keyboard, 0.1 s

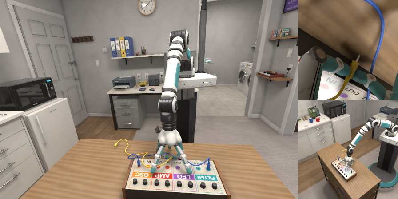R 62 471 503, -1 97 -23, 91 -9 -40, 77, tips 0 -8 130, 112 -36 129, 7 12 133, -69 94 130, -111 -36 130. Base. Camera 505, -2 33 95, 100 7 0

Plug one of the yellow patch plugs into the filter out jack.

> d1 r11 x15
